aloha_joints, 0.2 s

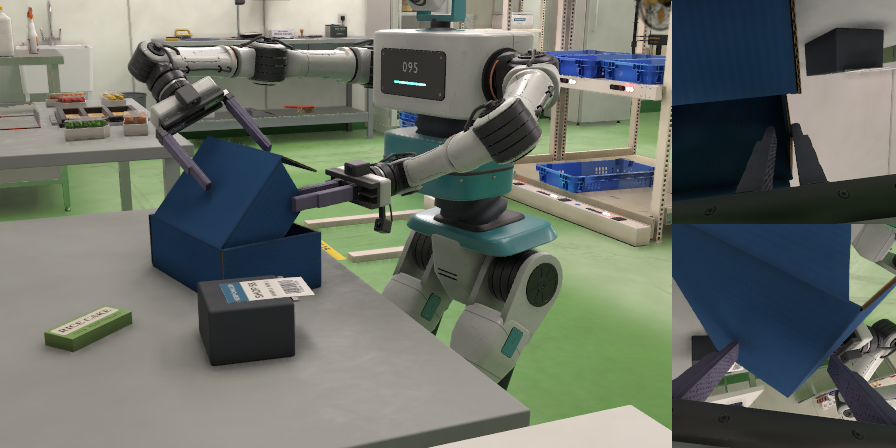R joints 94 0 -95 19 -35 95 120, 574 36 207, -29 70 -65, -92 -2 39, 123. L joints 81 38 -120 129 -23 -101 115, 533 160 157, 100 7 -4, -7 100 -5, 22. Torso joints 297. Base. Camera 1236 1295 473, -55 -79 -26, -82 57 0
[1.410, 0.658, -2.093, 2.249, -0.398, -1.765, 2.016, 0.17, 1.645, 0.001, -1.650, 0.323, -0.604, 1.657, 2.099, 0.96, 0.297, 0.000, 0.000, 0.000]

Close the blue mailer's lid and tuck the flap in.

[1.409, 0.661, -2.093, 2.258, -0.402, -1.770, 2.013, 0.17, 1.646, 0.002, -1.651, 0.328, -0.605, 1.652, 2.101, 0.96, 0.297, 0.000, 0.000, 0.000]
